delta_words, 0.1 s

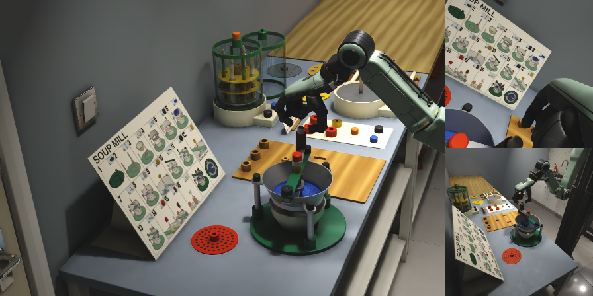R 148 814 1519, -3 100 2, -82 -3 57, 27, tips 21 24 130, 22 88 131, 8 52 89, -14 48 80. Base. Camera 1059, -3 49 87, 100 6 0

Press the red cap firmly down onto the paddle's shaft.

R down 1 tipaway 0 close 2t500500499i500500499m501500500r500501500 B500500500
